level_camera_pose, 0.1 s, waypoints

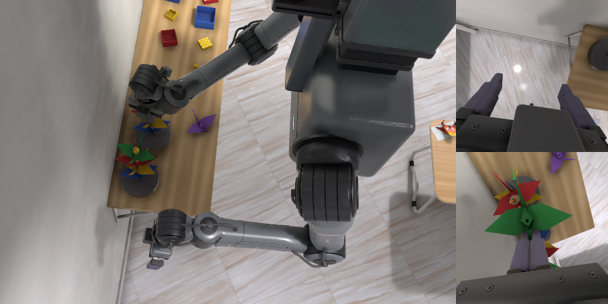R -83 1425 733, 1 100 3, 94 0 -34, 5. L -49 1455 367, -20 98 2, 8 0 100, 94. Base. Camera 2484, 9 91 41, 100 -10 0
R479856433501600503594500466005 L488864342480598502508500600094 B500500500

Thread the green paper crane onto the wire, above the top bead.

R476858441501600503594500466006 L488864342480598501508500600094 B500501500
